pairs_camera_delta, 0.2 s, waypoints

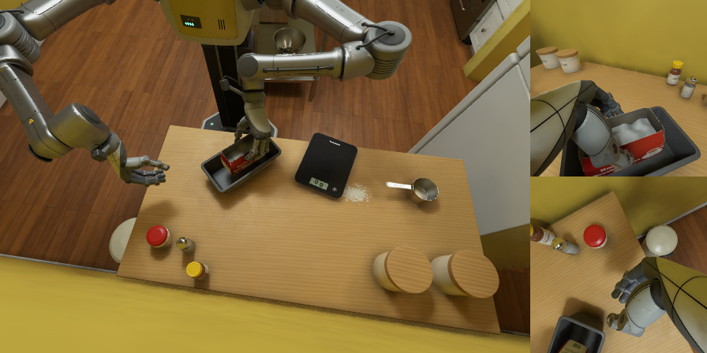R -298 -10 725, 80 10 59, -49 66 56, 26, tips 15 29 134, 25 71 135, 6 72 135, -11 72 131. L -66 -85 782, -42 63 66, -60 -73 33, 56, tips 12 -8 134, 25 -80 136, 6 -80 136, -11 -82 131. Camera 798, 0 -41 -91

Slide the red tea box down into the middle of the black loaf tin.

R: position x=+0 y=+0 z=+0 grip=-1 thumb thumb_x=+0 thumb_y=+0 thumb_z=+0 index index_x=+0 index_y=+0 index_z=+0 middle middle_x=+0 middle_y=+0 middle_z=+0 | L: position x=+0 y=+9 z=+23 grip=-15 thumb thumb_x=+1 thumb_y=-14 thumb_z=+0 index index_x=-1 index_y=+7 index_z=-1 middle middle_x=+0 middle_y=+6 middle_z=-1 ring ring_x=+0 ring_y=+1 ring_z=+0
